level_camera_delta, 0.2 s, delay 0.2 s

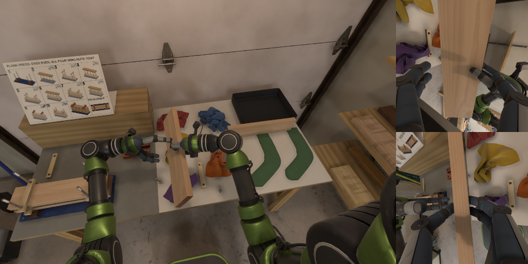R -73 650 413, -52 78 33, 85 50 16, 17, tips 0 -17 144, 12 17 146, -12 17 146. L -143 650 411, 85 50 16, 49 -87 9, 114, tips 0 66 145, 12 -65 147, -12 -65 147. Base. Camera 977, 0 79 61, 100 0 0

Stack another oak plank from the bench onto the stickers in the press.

R500498500500500500485t500530485i500474487m500473487 L533519509498498500500t500500500i500500500m500500500 B500500500
